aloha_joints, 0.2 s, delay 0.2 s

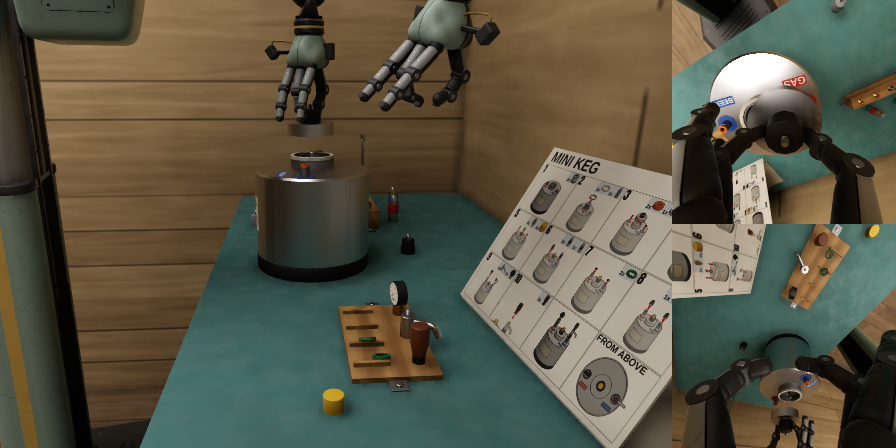R joints 113 51 -120 95 -72 25 -66, 534 -301 340, -8 20 -98, -94 -33 1, 23, tips 0 -21 129, 23 102 129, 0 19 131, -23 103 129. L joints 107 16 -110 114 -70 9 53, 436 35 309, 0 0 -100, 68 73 1, 37, tips 0 29 144, 23 -78 145, 0 -25 146, -23 -78 145. Torso joints 825. Base. Camera 177 -1038 388, 27 92 -28, 96 -28 0
[1.866, 0.281, -1.911, 1.981, -1.229, 0.152, 0.928, 0.29, 0.000, 0.029, 0.144, 0.023, -0.078, 0.145, 0.000, -0.025, 0.146, -0.023, -0.078, 0.145, 1.975, 0.888, -2.098, 1.662, -1.255, 0.433, -1.149, 0.18, 0.000, -0.021, 0.129, 0.023, 0.102, 0.129, 0.000, 0.019, 0.131, -0.023, 0.103, 0.129, 0.825, 0.000, 0.000, 0.000]

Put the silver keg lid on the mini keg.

[1.870, 0.154, -1.943, 1.925, -1.163, 0.158, 1.050, 0.17, 0.000, 0.005, 0.136, 0.023, -0.078, 0.145, 0.000, 0.009, 0.131, -0.023, -0.078, 0.145, 1.973, 0.886, -2.097, 1.662, -1.253, 0.432, -1.146, 0.18, 0.000, -0.021, 0.129, 0.023, 0.103, 0.130, 0.000, 0.020, 0.131, -0.023, 0.102, 0.130, 0.826, 0.000, 0.000, 0.000]
